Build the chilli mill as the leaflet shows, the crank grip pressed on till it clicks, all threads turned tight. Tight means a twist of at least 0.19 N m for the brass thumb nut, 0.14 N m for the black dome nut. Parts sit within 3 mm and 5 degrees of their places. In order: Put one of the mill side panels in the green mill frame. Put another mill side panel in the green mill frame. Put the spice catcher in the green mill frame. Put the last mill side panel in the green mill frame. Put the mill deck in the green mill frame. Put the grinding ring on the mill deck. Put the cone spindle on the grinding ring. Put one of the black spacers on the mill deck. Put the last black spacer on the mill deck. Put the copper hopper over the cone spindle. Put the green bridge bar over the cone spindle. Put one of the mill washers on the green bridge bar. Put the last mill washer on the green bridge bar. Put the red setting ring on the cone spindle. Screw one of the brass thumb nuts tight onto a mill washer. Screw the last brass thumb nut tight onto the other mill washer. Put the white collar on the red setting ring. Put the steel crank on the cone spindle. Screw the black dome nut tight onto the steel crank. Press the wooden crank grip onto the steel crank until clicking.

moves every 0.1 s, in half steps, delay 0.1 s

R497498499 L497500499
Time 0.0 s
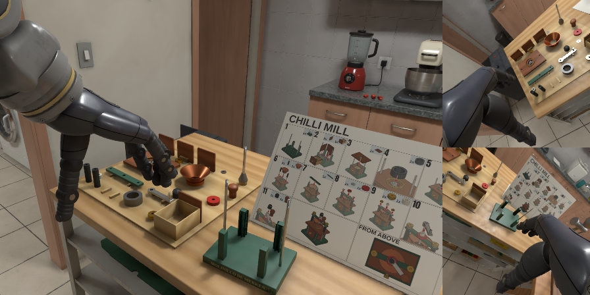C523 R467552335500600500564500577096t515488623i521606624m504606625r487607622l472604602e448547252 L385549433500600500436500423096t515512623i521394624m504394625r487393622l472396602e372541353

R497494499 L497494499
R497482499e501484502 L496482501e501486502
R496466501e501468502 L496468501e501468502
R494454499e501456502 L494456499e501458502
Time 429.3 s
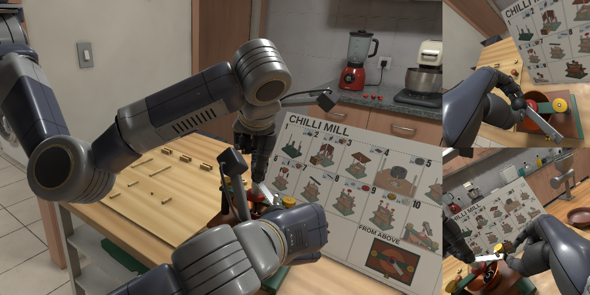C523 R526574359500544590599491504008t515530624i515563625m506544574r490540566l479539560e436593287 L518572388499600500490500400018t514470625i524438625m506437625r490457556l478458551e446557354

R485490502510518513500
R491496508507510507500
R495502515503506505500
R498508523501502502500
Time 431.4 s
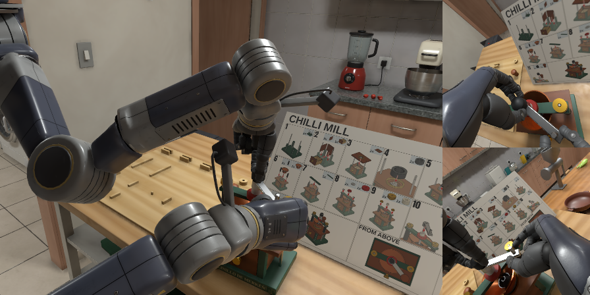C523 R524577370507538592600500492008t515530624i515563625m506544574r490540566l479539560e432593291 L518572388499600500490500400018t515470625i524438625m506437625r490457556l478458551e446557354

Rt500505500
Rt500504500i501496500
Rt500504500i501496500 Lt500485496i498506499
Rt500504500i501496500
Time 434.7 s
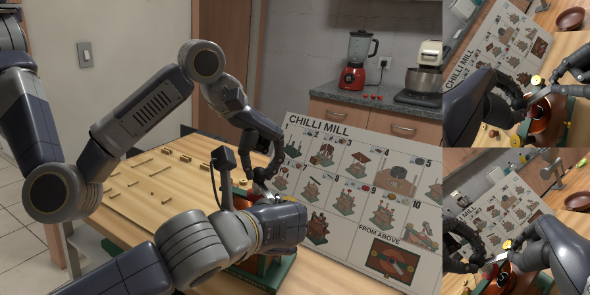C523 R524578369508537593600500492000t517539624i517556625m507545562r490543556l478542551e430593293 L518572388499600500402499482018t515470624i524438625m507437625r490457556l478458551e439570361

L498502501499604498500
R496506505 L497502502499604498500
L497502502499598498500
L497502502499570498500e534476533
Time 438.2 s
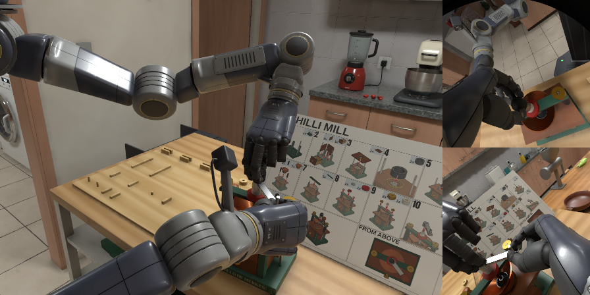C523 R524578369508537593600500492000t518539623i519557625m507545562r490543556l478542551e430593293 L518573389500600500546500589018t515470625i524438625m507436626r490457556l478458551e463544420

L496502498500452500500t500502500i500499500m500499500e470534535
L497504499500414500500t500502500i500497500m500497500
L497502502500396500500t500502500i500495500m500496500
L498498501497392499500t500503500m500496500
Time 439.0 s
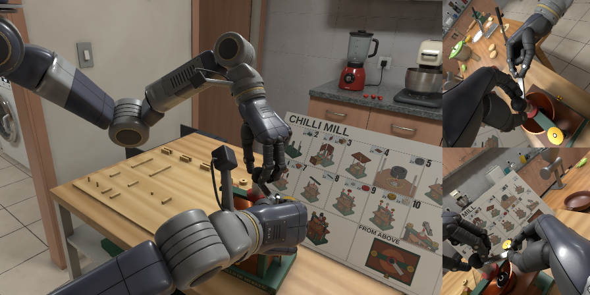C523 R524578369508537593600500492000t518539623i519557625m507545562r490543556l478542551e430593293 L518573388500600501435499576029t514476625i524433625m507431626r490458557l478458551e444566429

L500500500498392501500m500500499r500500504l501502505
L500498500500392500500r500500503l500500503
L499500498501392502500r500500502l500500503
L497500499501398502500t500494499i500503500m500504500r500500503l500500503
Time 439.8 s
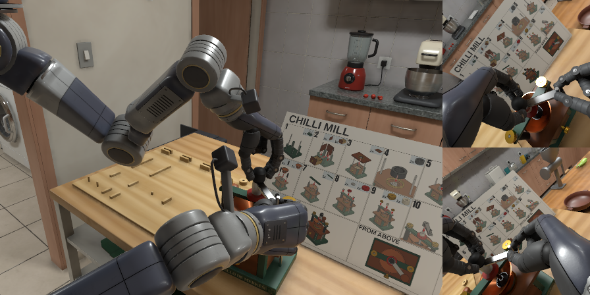C523 R525578369508537593600500492000t518539623i519557625m507545562r490543556l478542551e430593293 L518573388500600499414500450022t515472624i524435625m507434625r490460566l478461560e448570415

L498500501501480502500t501490497i499503499m499504498r500500497l501500497
L498500501500478500500t501490497i499504499
L498500501500478500500t502489497i499505499m500505498r500500497l501500497
Rt499517493i501479490 L498500501500478500500r500500497l500500498
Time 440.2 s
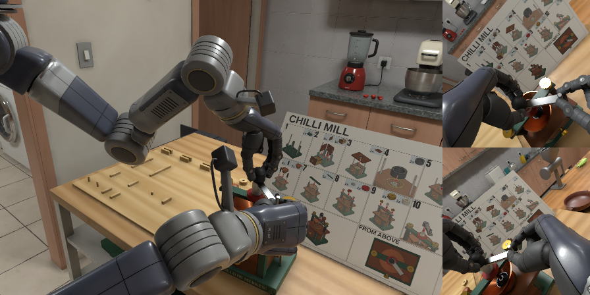C523 R524578369508537593600500492000t518539623i519557625m507545562r490543556l478542551e430593293 L518573388500600500423500436020t514470624i524435625m506435625r490460564l479461557e450568413

L504492500499480498500l500500498e503510451
L501496502500482500500m500504499r500500497l500500498e489530410
L497502502l500499498e488524430
L497502502503506501500r500499497l500499498
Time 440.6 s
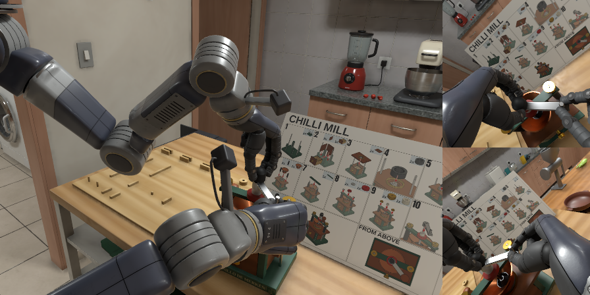C523 R524578369508537593600500492000t517539623i516556625m507545562r490543556l478542551e430593293 L519572388500600499432500426019t513470624i523436625m506436624r490460561l479461555e450571402

Ri504481491 L499500503500546500500t503491498m500503500l500499498
L499500503500588500500t503493498i500503499m500502500r500499498l500499498
L498500501500606500500t502491498
L497500499500608500500t501490497i499504499m500502499r499499499l500499499e472512554
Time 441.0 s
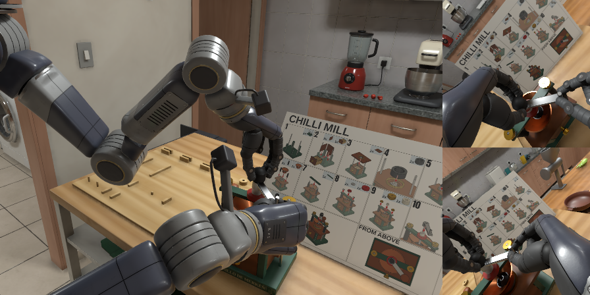C523 R524578369508537593600500492000t517539624i516556625m507545562r490543556l478542551e430593293 L518573388500600500418500443019t515470624i523435625m506437625r490459558l479459553e446575404

L497500499499608498500t500490497i499505499r499499499
L497500499499608498500t500489497m500503499
L499500498499608498500r500499499
L499500498500608500500
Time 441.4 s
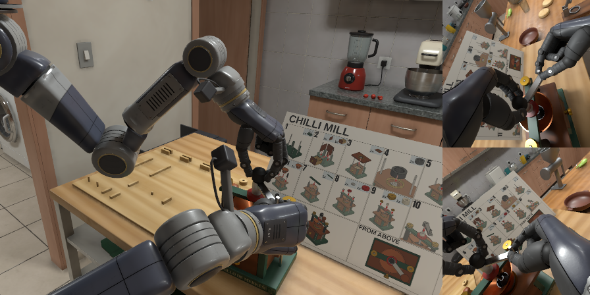C523 R524578369508537593600500492000t517539623i516556625m507545562r490543556l478542551e430593293 L518573388500600500405500531019t516469624i524435625m506436625r490458557l478458551e442575414

L497500499500608500500
L496500498499610498500
L496500498499610498500
L496500498500610500500
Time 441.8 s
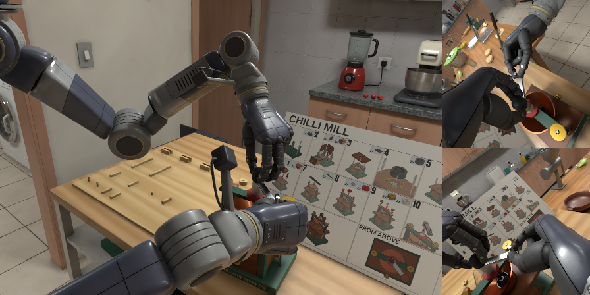C523 R524578369508537593600500492000t517539623i516556625m507545562r490543556l478542551e430593293 L518573389500600501459499591019t515469624i524435625m506436625r490457556l478458551e450566420

L495500496500608500500e558404511
L496500498500600500500e551400504
L496500500498562501500
L496500500
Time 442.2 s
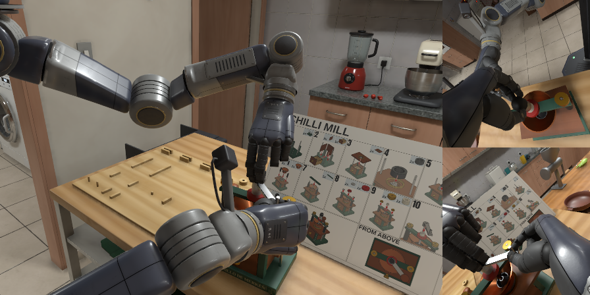C523 R525578369507537593600500492000t517539624i517556625m507545562r490543556l478542551e430593293 L518573388500600501537499593019t515470624i524436625m506437625r490457556l478458551e462546421

hold
hold
Lt500494498i500502499m500501499
L497500499502488499500t501500500i500501500m500501500
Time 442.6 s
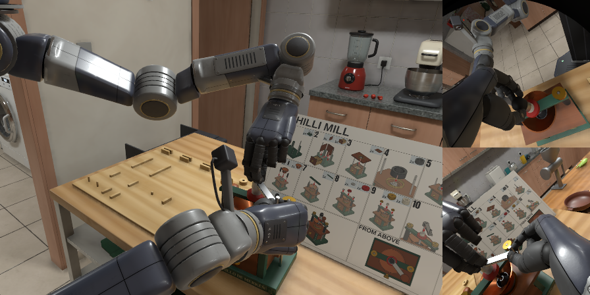C523 R524578369507537593600500492000t517539624i517556625m507545562r490543556l478542551e430593293 L518573388499600500546501589019t515470624i524436625m506436625r490457556l478458551e463544420

L497500499502450499500t500502500i500498500m500499500
Rt499517493i503480491 L498500501500412500500t500502500i500497500m500497500
L497500502500394500500t501502500i500496500m500496500
L497498502499390498500t501501500
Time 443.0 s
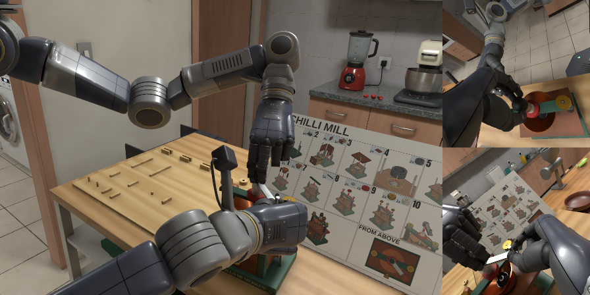C523 R524578369507537593600500492000t517539623i518556625m507545562r490543556l478542551e430593293 L518573388500600500512500599024t514474624i524434625m506435625r490457556l478458551e457552424

L498498501499390498500i500499500e441566511
L497500499498392501500m500499500r500502502l500501501
L497500499498392501500t500501500m500499500r500502506l500500503
L499500498500392500500l501502505
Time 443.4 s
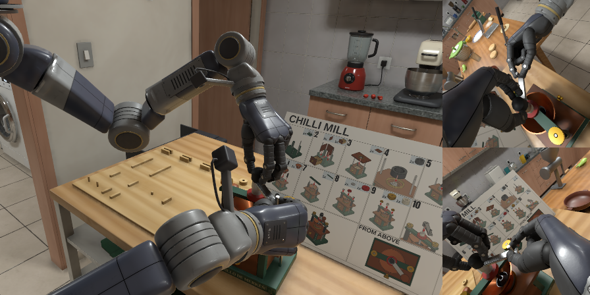C523 R524578369507537593600500492000t519539624i522556625m507545562r490543556l478542551e430593293 L518573388500600500435500576027t515474624i524432625m506432625r490458556l478458551e445567426

L499498498500392500500i500499500m500499500l500501503
L500500500500392500500r500500502l501502504
L500500500500392500500r500500502
L498500501501398502500t500496500i500504500m500504500r500500504l501501504
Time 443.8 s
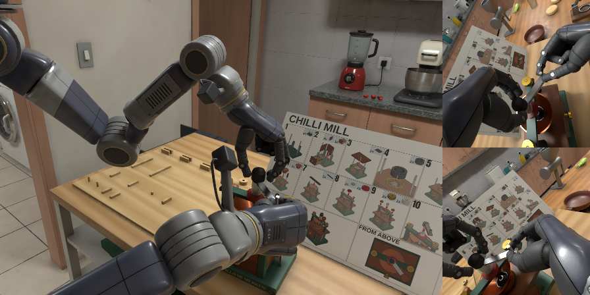C523 R524578369507537593600500492000t519539624i522556625m507545562r490543556l478542551e430593293 L519573388500600500400500503029t515475624i524431625m506431625r490459562l478460556e442573419

L498500501501422502500t500495500m500505500
L498500501501448502500i500504500m500505500
L498498501501462502500t500498500i500499500m500500499
Rt498517493 L498500501500466500500t501494498i499501499m500501499r500500498l500499498
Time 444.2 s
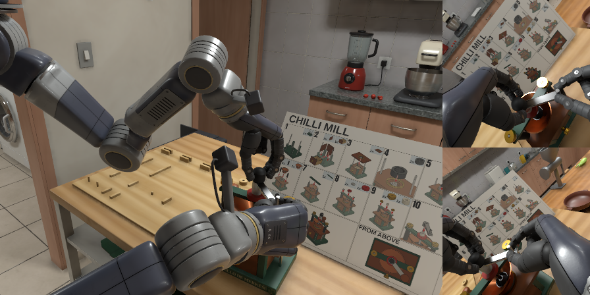C523 R525578369507537593600500492000t519539624i522556625m507545562r490543556l478542551e430593293 L519573388500600500416500446022t514473624i524435625m506436625r490460566l479461560e448571411

L500500500500466500500t502490497i499503499m500502498r500500497l501500497
L501498502500466500500t502490497m500503499l501500497e508504444
L499498503t502490498i500504500m500504499r500500497l501500497e497514438
L497500499501504502500r500500497e492512472
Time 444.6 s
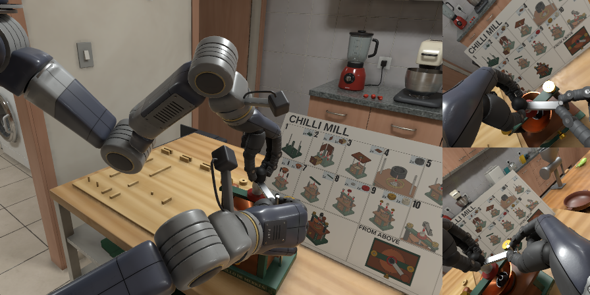C523 R524578369508537593600500492000t519539624i522556625m507545562r490543556l478542551e430593293 L519572388501600500431500428021t513471624i523436625m506435624r490459564l479461558e451570404

L498500501501548502500m500505499l500500498
L498500501500588500500t503491498m500504499r500500497l500500498
L498500501499606498500t502490498i499504499m500504499l500500498
Rt499517493i498479490 L497500499499608498500r500499497l500499498e471512553
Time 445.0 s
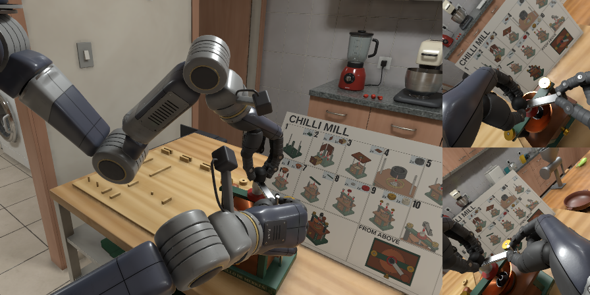C523 R524578369508537593600500492000t519539624i522556625m507545562r490543556l478542551e430593293 L519573388499600500413500451020t514471624i524436625m506436625r490460560l479461555e446574404

L499500498500608500500l500499498
L499500498500608500500r500499498
Ri502480491 L499500498499608498500
L499500498499610498500t500490497r499499499l500499499
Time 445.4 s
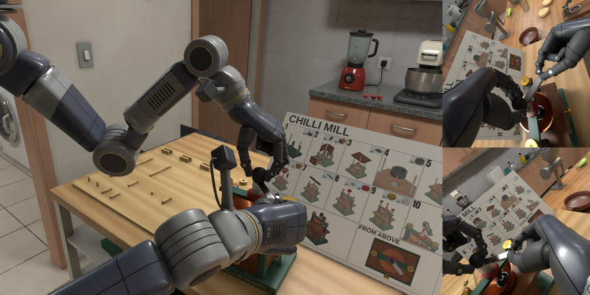C523 R524578369508537593600500492000t517539623i517556625m507545562r490543556l478542551e430593293 L518573389499600501405499531020t515471624i523436625m506436625r490459557l479460552e443575414

L498500497499610498500
L498500497499608498500
L498500497500608500500r500499499l500499499
L498500497500610500500
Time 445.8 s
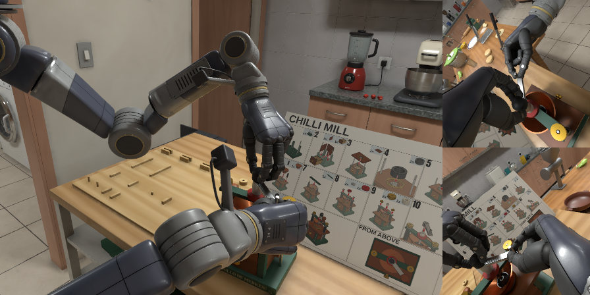C523 R524578369508537593600499492000t517539623i516556625m507545562r490543556l478542551e430593293 L519573389500600500459500591019t515471624i523436625m506437625r490458557l478459551e450566420

L498500497499610498500e558408502
L496500498499600498500e551404499
L497500499500560500500
L497500499500520500500
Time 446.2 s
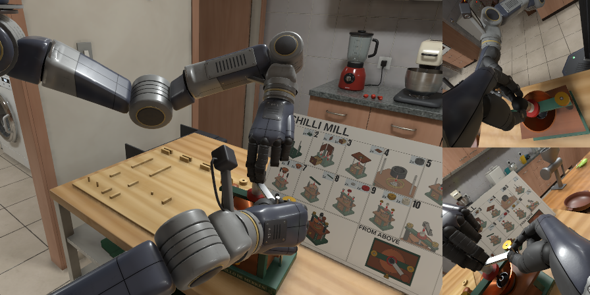C523 R524578369508537593600500492000t517539623i516556625m507545562r490543556l478542551e430593293 L519573388500600500529500596019t515471624i523436625m506437625r490457556l478458550e462547421

hold
L497500502500500500500t499490498
hold
L497500499
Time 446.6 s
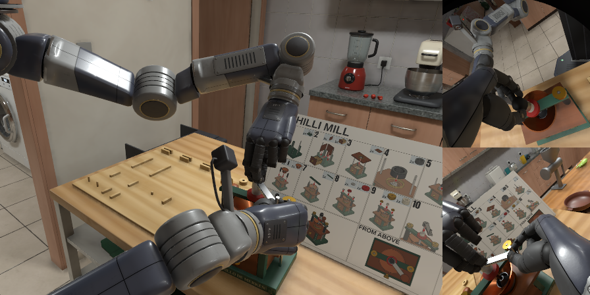C523 R524578369507537593600500492000t517539623i517556625m507545562r490543556l478542551e429593293 L518573388500600500546500589019t515471624i523436625m506437625r490457556l478458550e463544420

Lt499493498i500503499m500502499
L497500499500498500500t500497500i500501500m500501500
L497500499500488500500t500501500i500499500m500499500
L498500501500452500500t500502500i500497500m500498500
